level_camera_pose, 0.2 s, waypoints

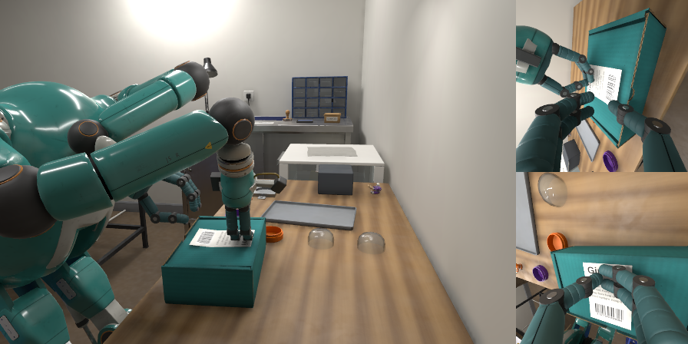R -32 277 647, 4 93 37, -11 38 -92, 0, tips 0 -7 141, 12 4 145, -12 5 146. L -142 244 669, 79 61 -10, -61 79 0, 19, tips 0 17 144, 12 -19 146, -12 -19 146. Base. Camera 363, 0 24 97, 100 2 0
R492569412504593537489538408000t500500500i500500500m500500500 L464561417579561490439579500019t500500500i500500500m500500500 B500500500

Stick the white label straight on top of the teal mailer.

R487567412505593536489536408000t500504499i500501500 L464559422575566491434574487021t500503501
